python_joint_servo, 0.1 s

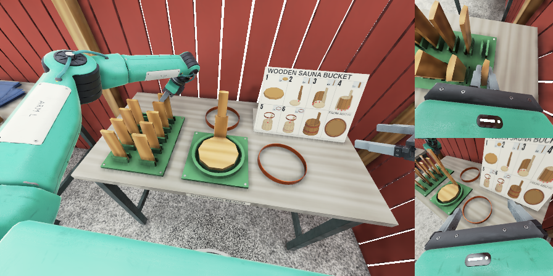R joints 122 101 -115 127 -74 43 -19, 495 -388 1064, 64 55 -54, 64 -77 -1, 110. L joints 97 22 -113 61 -104 102 126, 740 312 949, -4 64 -77, 100 -1 -6, 13. Torso joints 598. Base. Camera 131 11 1389, 66 10 -74, 15 -99 0
right.servo_j([2.138, 1.769, -2.010, 2.208, -1.290, 0.757, -0.334])
right.gripper.move(0.110)
left.servo_j([1.692, 0.376, -1.967, 1.072, -1.814, 1.783, 2.191])
left.gripper.move(0.013)
torso.move(0.598)
base.move(0.000, 0.000, 0.000)

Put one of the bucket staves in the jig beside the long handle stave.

left.servo_j([1.702, 0.378, -1.965, 1.076, -1.811, 1.791, 2.187])
left.gripper.move(0.000)
